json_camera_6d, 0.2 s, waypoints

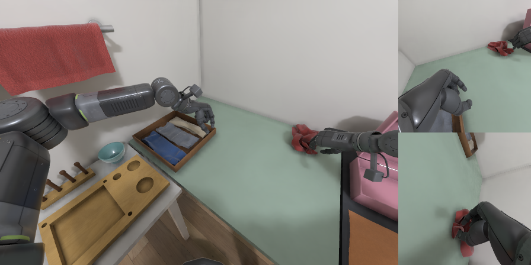R 481 68 534, 34 39 86, -76 -43 50, 6, tips 15 31 125, 16 62 126, 6 44 74, -10 40 66, -22 39 59. L 42 -19 527, 39 82 42, -56 57 -61, 13, tips 15 -28 124, 15 -66 125, 7 -44 74, -10 -41 66, -21 -39 60. Base. Head 12 32. Camera 1261, -4 -75 -66
{"right": {"position": [0.481, 0.068, 0.534], "rotation": [-0.557, 0.817, -0.148, -0.757, -0.426, 0.495], "gripper": 0.006, "thumb": [0.015, 0.031, 0.125], "index": [0.016, 0.062, 0.126], "middle": [0.006, 0.044, 0.074], "ring": [-0.010, 0.040, 0.066], "little": [-0.022, 0.039, 0.059]}, "left": {"position": [0.042, -0.019, 0.527], "rotation": [0.737, -0.002, -0.676, -0.555, 0.569, -0.607], "gripper": 0.013, "thumb": [0.015, -0.028, 0.124], "index": [0.015, -0.066, 0.125], "middle": [0.007, -0.044, 0.074], "ring": [-0.010, -0.041, 0.066], "little": [-0.021, -0.039, 0.060]}, "base": [0.000, 0.000, 0.000], "head": [0.202, 0.550]}

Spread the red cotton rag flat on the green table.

{"right": {"position": [0.481, 0.069, 0.534], "rotation": [-0.555, 0.819, -0.147, -0.757, -0.424, 0.498], "gripper": 0.007, "thumb": [0.015, 0.031, 0.125], "index": [0.016, 0.062, 0.126], "middle": [0.007, 0.044, 0.075], "ring": [-0.010, 0.040, 0.066], "little": [-0.021, 0.039, 0.060]}, "left": {"position": [0.042, -0.019, 0.527], "rotation": [0.737, -0.002, -0.676, -0.555, 0.569, -0.607], "gripper": 0.013, "thumb": [0.015, -0.028, 0.124], "index": [0.015, -0.067, 0.125], "middle": [0.007, -0.044, 0.074], "ring": [-0.010, -0.041, 0.066], "little": [-0.021, -0.039, 0.059]}, "base": [0.000, 0.000, 0.000], "head": [0.202, 0.550]}
